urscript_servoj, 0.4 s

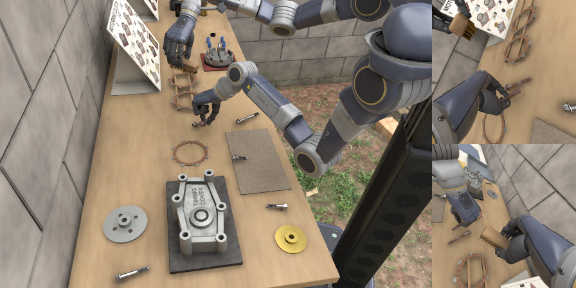R joints 26 66 -45 51 85 -87 -67, 612 -140 193, 3 15 -99, 17 97 15, 26, tips 16 24 125, 22 66 126, 4 65 126, -12 64 122, -28 61 109. L joints -49 25 15 82 -24 -72 12, 502 -45 46, 5 17 -98, -95 32 0, 0, tips 16 -36 124, 17 -56 126, 6 -45 63, -10 -42 57, -22 -42 51. Torso joints 672. Base. Camera 239 748 718, 20 -70 -68, -96 -28 1
servoj([0.4505, 1.1511, -0.7903, 0.8833, 1.4760, -1.5116, -1.1731]) # right
rq_move(185) # right
set_thumb([0.016, 0.024, 0.125]) # right
set_index([0.022, 0.066, 0.126]) # right
set_middle([0.004, 0.065, 0.126]) # right
set_ring([-0.012, 0.064, 0.122]) # right
set_little([-0.028, 0.061, 0.109]) # right
servoj([-0.8477, 0.4332, 0.2544, 1.4326, -0.4212, -1.2584, 0.2067]) # left
rq_move(255) # left
set_thumb([0.016, -0.036, 0.124]) # left
set_index([0.017, -0.056, 0.126]) # left
set_middle([0.006, -0.045, 0.063]) # left
set_ring([-0.010, -0.042, 0.057]) # left
set_little([-0.022, -0.042, 0.051]) # left
set_torso([0.672])
set_base([0.000, 0.000, 0.0000])

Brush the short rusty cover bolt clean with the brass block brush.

servoj([0.4508, 1.1509, -0.7903, 0.8841, 1.4761, -1.5116, -1.1726]) # right
rq_move(224) # right
set_thumb([0.017, 0.056, 0.113]) # right
set_index([0.021, 0.049, 0.119]) # right
set_middle([0.005, 0.056, 0.123]) # right
set_ring([-0.012, 0.059, 0.120]) # right
set_little([-0.028, 0.060, 0.109]) # right
servoj([-1.0644, 0.6333, 0.2296, 1.1316, -0.7045, -1.3902, 0.7370]) # left
rq_move(254) # left
set_thumb([0.017, -0.047, 0.121]) # left
set_index([0.018, -0.045, 0.122]) # left
set_ring([-0.010, -0.042, 0.056]) # left
set_little([-0.021, -0.041, 0.052]) # left
set_base([0.000, 0.000, -0.0002])
